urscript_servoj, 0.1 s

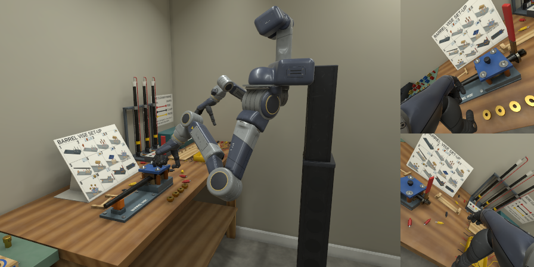R joints 54 81 -68 122 60 -95 59, 442 -183 275, 0 0 -100, 100 0 0, 96, tips 15 -12 123, 21 106 124, 4 106 125, -13 107 122, -28 104 102. L joints 55 36 -72 118 14 -96 41, 462 204 141, 0 0 -100, -98 -19 0, 24, tips 16 -20 106, 16 -74 107, 6 -43 74, -10 -41 63, -22 -40 58. Torso joints 650. Base. Camera -58 1121 501, 36 -91 -20, -93 -37 -2
servoj([0.9494, 1.4217, -1.1943, 2.1357, 1.0508, -1.6661, 1.0233]) # right
rq_move(0) # right
set_thumb([0.015, -0.012, 0.123]) # right
set_index([0.021, 0.106, 0.124]) # right
set_middle([0.004, 0.106, 0.125]) # right
set_ring([-0.013, 0.107, 0.122]) # right
set_little([-0.028, 0.104, 0.102]) # right
servoj([0.9566, 0.6330, -1.2638, 2.0583, 0.2408, -1.6705, 0.7086]) # left
rq_move(191) # left
set_thumb([0.016, -0.020, 0.106]) # left
set_index([0.016, -0.074, 0.107]) # left
set_middle([0.006, -0.043, 0.074]) # left
set_ring([-0.010, -0.041, 0.063]) # left
set_little([-0.022, -0.040, 0.058]) # left
set_torso([0.650])
set_base([0.000, 0.000, 0.0000])

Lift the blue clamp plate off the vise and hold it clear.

servoj([0.9510, 1.4196, -1.1962, 2.1364, 1.0491, -1.6645, 1.0225]) # right
servoj([0.7430, 0.7613, -1.1594, 1.8995, 0.3241, -1.6343, 0.7366]) # left
set_thumb([0.016, -0.019, 0.107]) # left
set_index([0.016, -0.074, 0.108]) # left
set_middle([0.006, -0.044, 0.073]) # left
set_ring([-0.010, -0.041, 0.065]) # left
set_torso([0.651])
set_base([0.000, 0.000, -0.0001])
